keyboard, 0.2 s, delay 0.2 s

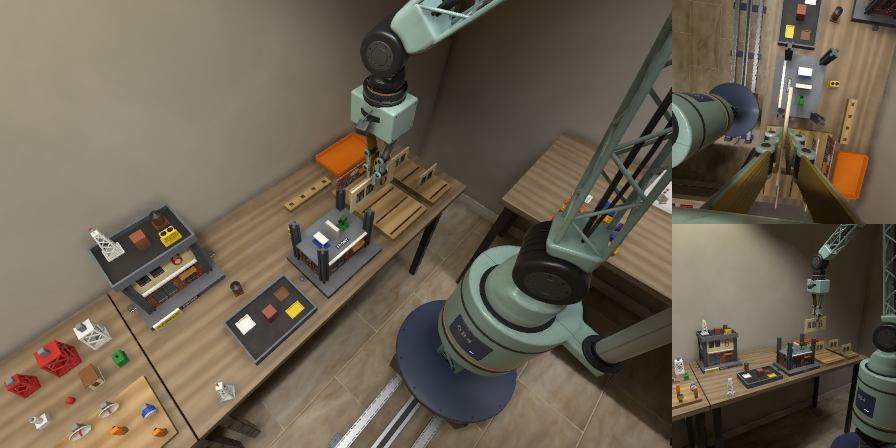R 107 625 627, 2 100 3, -70 -1 71, 5. Base. Camera 930, 1 80 60, 100 -1 0

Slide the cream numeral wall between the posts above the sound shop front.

> a21 f8 s27 x5
